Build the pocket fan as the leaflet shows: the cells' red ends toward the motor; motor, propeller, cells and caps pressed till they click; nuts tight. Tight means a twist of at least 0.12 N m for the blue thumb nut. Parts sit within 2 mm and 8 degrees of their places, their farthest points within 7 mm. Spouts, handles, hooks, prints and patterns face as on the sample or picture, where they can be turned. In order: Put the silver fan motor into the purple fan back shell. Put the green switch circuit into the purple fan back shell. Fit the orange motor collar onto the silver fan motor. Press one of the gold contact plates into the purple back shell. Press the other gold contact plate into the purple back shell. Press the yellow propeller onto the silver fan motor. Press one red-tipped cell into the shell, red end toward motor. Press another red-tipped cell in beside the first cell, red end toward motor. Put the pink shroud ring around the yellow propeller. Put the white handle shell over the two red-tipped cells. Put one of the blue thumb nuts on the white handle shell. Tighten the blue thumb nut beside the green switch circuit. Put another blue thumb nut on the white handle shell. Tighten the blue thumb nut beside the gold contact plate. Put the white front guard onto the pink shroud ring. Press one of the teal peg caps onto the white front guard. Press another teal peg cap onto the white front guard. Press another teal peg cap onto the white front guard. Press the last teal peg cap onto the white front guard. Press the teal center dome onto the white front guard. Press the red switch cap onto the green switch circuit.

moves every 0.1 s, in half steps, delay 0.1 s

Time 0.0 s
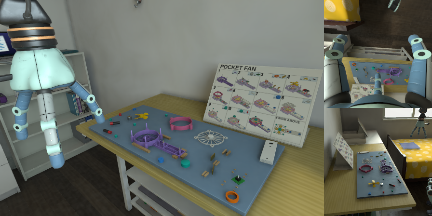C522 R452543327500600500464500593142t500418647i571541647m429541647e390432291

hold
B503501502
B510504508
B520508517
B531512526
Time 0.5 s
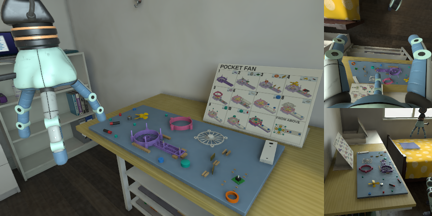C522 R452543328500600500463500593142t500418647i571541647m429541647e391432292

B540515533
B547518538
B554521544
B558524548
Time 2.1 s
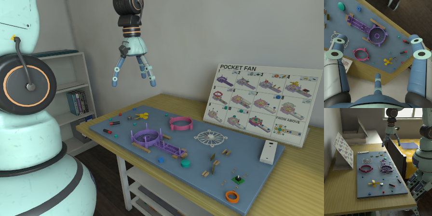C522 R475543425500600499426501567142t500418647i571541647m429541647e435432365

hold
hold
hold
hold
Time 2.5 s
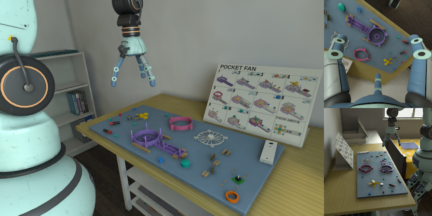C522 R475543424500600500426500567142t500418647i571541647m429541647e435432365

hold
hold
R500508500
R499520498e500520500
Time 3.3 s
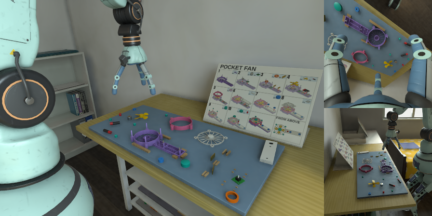C522 R474552424500600500426500567142t500418647i571541647m429541647e435438365

R502542503e500542500
R500540500e500542500
R500538500e499540498
R501540502e500540500
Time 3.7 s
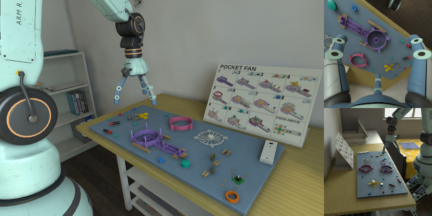C522 R475561424500600499426500567142t500418647i571541647m429541647e436448365

R501540502e500540500
R501540502e500540500
R500540500e500540500
R500538500e499538498
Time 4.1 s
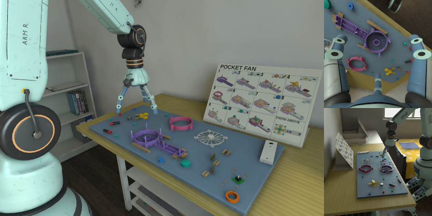C522 R475570424500600499426500567142t500418647i571541647m429541647e436457365

R500526500e496536493
R500512500e496522493
hold
hold
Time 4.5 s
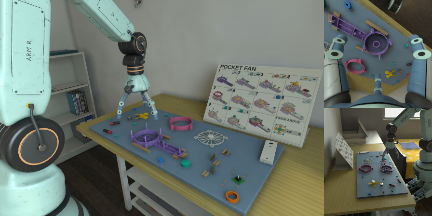C522 R475574424500600499426500567142t500418647i571541647m429541647e435464364

R500504500500500500500
hold
hold
hold
hold
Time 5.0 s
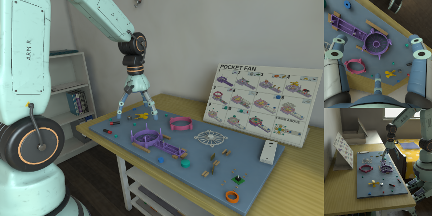C522 R475574424500600499426500567142t500418647i571541647m429541647e435464364

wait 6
R493508520t500503500i497498500m503498500
R483516544t500512500i490494500m510494500
R477522557500498500500i490494500m510494500
R473526563t500510499i491495499m509495499
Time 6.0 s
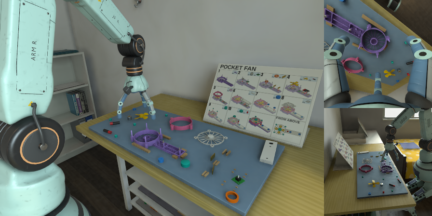C522 R472577430500600499426501567132t500426647i564537647m436537647e437465368

R473526566t500507499i491495499m509495499
R472526569503498501500t500505500i490495500m510495500
R473526566503496501500t500505500i489494500m511494500
R473526566t500506500i489494500m511494500
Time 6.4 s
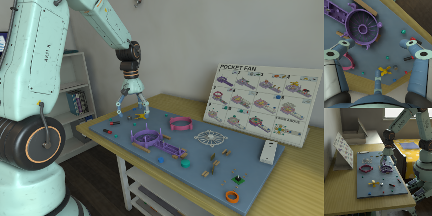C522 R467582445500600500425500566108t500435646i552530647m448530647e441469378

R473526566500498500500t500508500i490494500m510494500
R473526566500496500500t500509500i490494498m510494498
R473526566t500509501i490494495m510494495
R474524568503498501500t500509500i490494491m510494491
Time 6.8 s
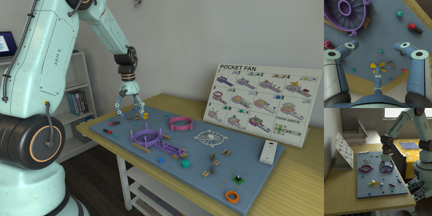C522 R461588460500600499423501564082t500445646i540523646m460523646e442475390

R473524566503498501500t500508500i488493488m512493488
R473526566t500511495i490494491m510494491
R473528566502498499500t500512492i491495495m509495495
R474528560t500512489i498498498m502498498
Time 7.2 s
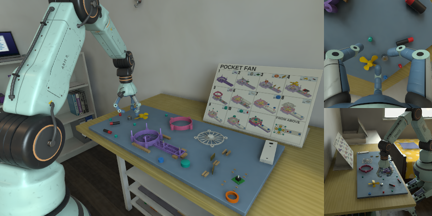C522 R455593474500600500423500563053t500457644i526515634m474515634e442482402

R479524548t500513490i497498499m503498499
R486518533501498502500t500510494i498499500m502499500
R494514517t500507497
R498514505t500497503i497499499m503499499
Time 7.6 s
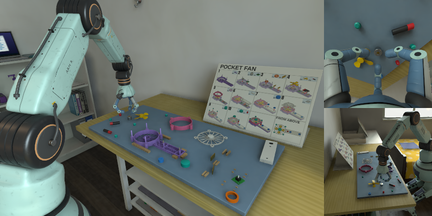C522 R452598484500600500422500562037t500472633i523513633m477513633e441489411

Rt500499500i491495495m509495495
Rt500499499i500499500m500499500
R500500500t500505497i502501501m498501501
Rt500504499
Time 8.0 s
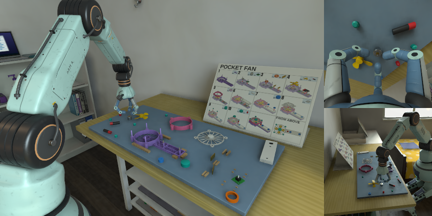C522 R451599484500600500422500562031t500472633i518510631m482510631e441491412

hold
hold
R501512502
R502524503
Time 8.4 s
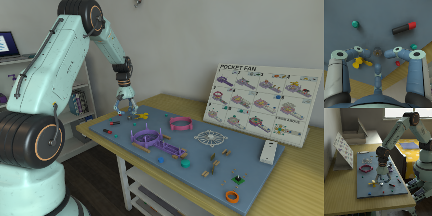C522 R451600484500600500422500562033t500475633i521512632m479512632e441491412

R501524502
R500518500
R500512500
R500508500
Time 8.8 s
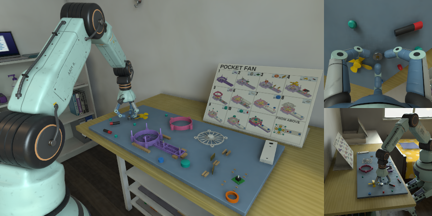C522 R452604484500600500422500562033t500475633i521512632m479512632e441493414

R500506500
hold
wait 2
Rt500506500i496498501m504498501
hold
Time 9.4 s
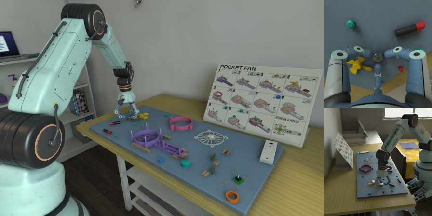C522 R452605484500600500422500562033t500475633i521512632m479512632e441493414

Rt500505500i496498500m504498500
Rt500503500i495497500m505497500
Rt500503500i495497500m505497500
Rt500503500
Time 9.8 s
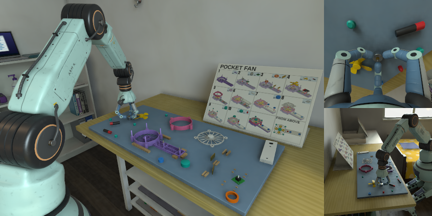C522 R452605484500600500422500562023t500481633i517510633m483510633e441493414

Rt500499500i495497500m500500499
Rt500500499i498499498m503498498
Rt500503497i495497496m506497496
R502500499t500503498i497498497m505497497
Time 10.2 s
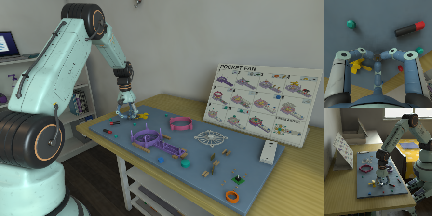C522 R452605484500600500422500562018t500482633i514508633m485509633e441493414

hold
hold
hold
R503480494
R508462482
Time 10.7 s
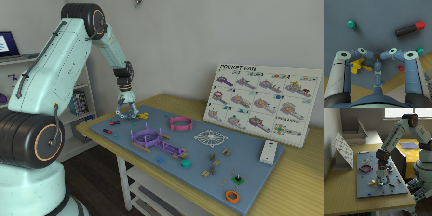C522 R452605484500600500422500562017t500482632i513507632m486509632e441493414

R524462452502502499500
R539474426500504500500
R548480406500504500500
R552486400499504498500m504496498
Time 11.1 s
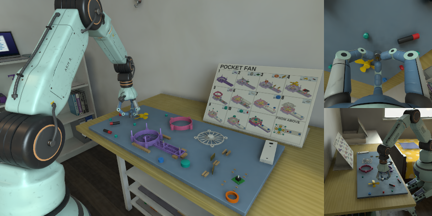C522 R457598474500600500423500563017t500482632i513507632m486509632e443485405

R552490397499506498500
R551490398498506501500m504496497
R549488399498504501500t500504498i496498497m505496496
R550490401497504499500
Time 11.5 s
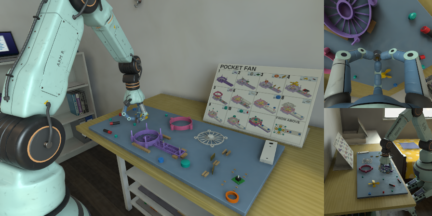C522 R467596452500600501425499566017t500482632i513507632m485508633e445476391

R544502411499504498500
R536514429
R522522458497502499500
R510526481t500503498i497498498m504496497
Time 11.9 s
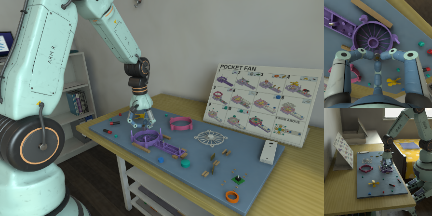C522 R476596433500600501427499568017t500482632i513507632m485508633e446471381

R504522495
R502514499i498499499m503497498
R500508500
hold
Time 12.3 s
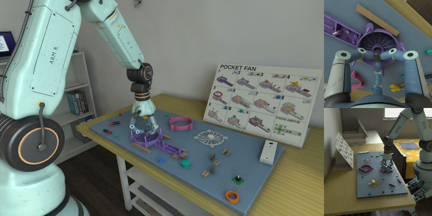C522 R478601430500600500427500569017t500482632i513507632m485508633e447472383

hold
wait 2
R497502499
R495504496501500497500
R498506497
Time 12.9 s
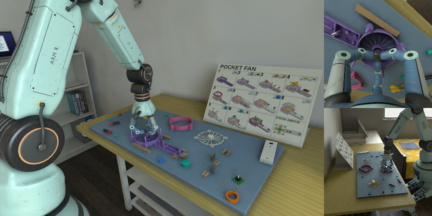C522 R478601430500600500427500569017t500482632i513507632m485508633e448473383

R500506500
R500506500
R500504500m504496497
R500504500
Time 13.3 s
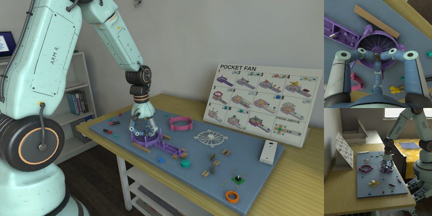C522 R477602430502600500427501569017t500482632i513507632m485508633e448473383

R500506500
R500506500
R500504500i498498498
hold
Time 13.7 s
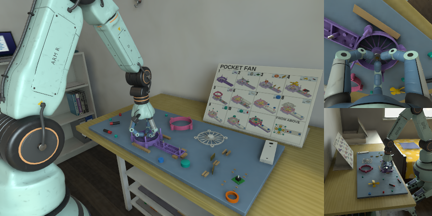C522 R477604430501600500427501569017t500482632i513507632m485508633e448473384

Ri497498498m505497497
hold
Rt500504498
hold
hold
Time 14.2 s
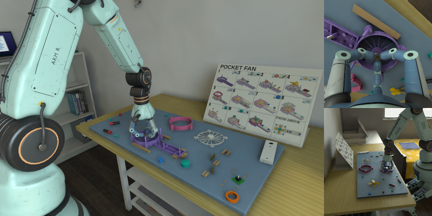C522 R477604430502600500427501569017t500482632i514507632m485507633e448473384

R500506500t500508495i491495493m510494492
R500512500t500513491i483490487m518490485
R500516500t500518487i478487480m523487479
R500522500t500519486i477487479m524486478
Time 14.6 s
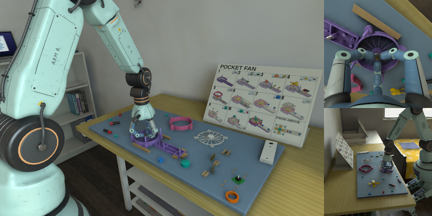C522 R477604430502600500427501569017t500482632i514507632m485507632e448474385

R500528500t500519487i476487479m524487479
R499534498
R497534499
R497530499
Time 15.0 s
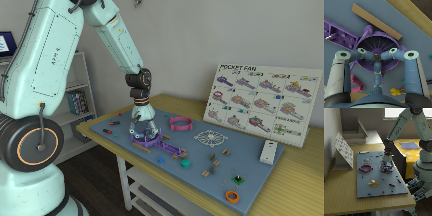C522 R478605430502600501427501569018t500482631i514508631m485508631e449474385

R498520501
R498508501
R498504501
R498500501
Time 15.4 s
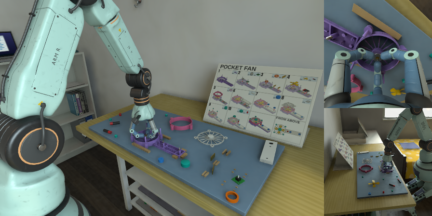C522 R478605430502600501427501569017t500482632i514507631m485507632e449474385

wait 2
Rt500515490i481490484m520490484
Rt500505497i493496496m507496496
R500500500t500499500i501500500m499500500
Rt500497500i503502500m497502500
Rt500494500i505503500m495503500
Rt500494500i507504500m494504500
